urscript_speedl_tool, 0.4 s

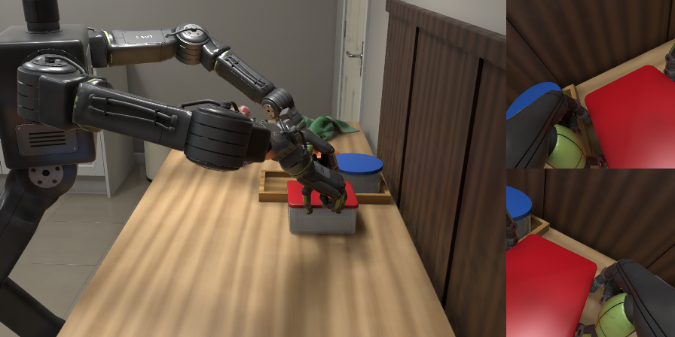R 159 519 1070, 2 96 27, 100 -1 -3, 32, tips 14 14 125, 15 79 125, 6 43 74, -10 40 66, -21 39 59. L 165 517 1228, 0 97 -25, -100 1 3, 32, tips 14 -15 125, 15 -79 125, 6 -43 75, -10 -40 66, -22 -39 59. Base. Camera 591, 0 37 93, 100 0 0

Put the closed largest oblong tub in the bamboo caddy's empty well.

speedl(in_tool([0.012, 0.000, 0.001, 0.00, 0.00, 0.00]), a=5) # right
rq_move(170) # right
set_thumb([0.006, 0.000, -0.001]) # right
set_index([0.000, 0.000, 0.000]) # right
set_middle([0.000, 0.000, 0.000]) # right
set_ring([0.000, 0.000, 0.000]) # right
set_little([0.000, 0.000, 0.000]) # right
speedl(in_tool([0.013, -0.001, -0.001, 0.00, 0.00, 0.00]), a=5) # left
rq_move(170) # left
set_thumb([0.005, 0.000, -0.001]) # left
set_index([0.000, 0.000, 0.000]) # left
set_middle([0.000, 0.000, 0.000]) # left
set_ring([0.000, 0.000, 0.000]) # left
set_little([0.000, 0.000, 0.000]) # left
set_base([0.000, 0.000, 0.000])
